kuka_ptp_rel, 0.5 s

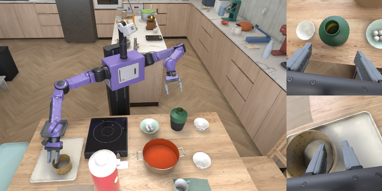R joints 95 94 70 74 65 44 15, 477 -758 72, 51 -38 -77, -60 -80 0, 36. L joints 128 54 71 117 -66 -85 -129, 528 168 286, 53 -9 -84, -54 -81 -25, 94. Torso joints 660. Base. Camera 1366 -676 1158, -65 44 -62, 55 84 1

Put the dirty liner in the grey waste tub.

R: PTP_REL {A1 0.28, A2 0.12, A3 0.37, A4 0.06, A5 -0.17, A6 0.71, A7 -0.51}
R: GRIP(0.0)
